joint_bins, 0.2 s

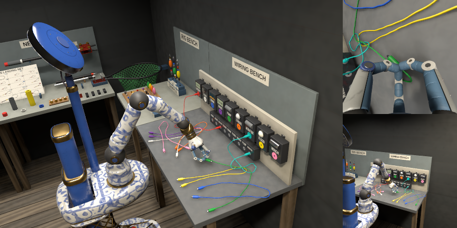R joints 14 25 18 115 -62 40 -73, 540 -110 857, 28 -46 -84, -47 70 -54, 1, tips 0 -8 130, 8 1 134, -8 1 134. Torso joints 439. Base. Camera -45 -1334 1930, 28 83 -49, 92 -37 -10

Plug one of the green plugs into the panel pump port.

121 131 125 134 121 126 147 9 128 128 128 128 128 128 128 128 128 128 128 128 128
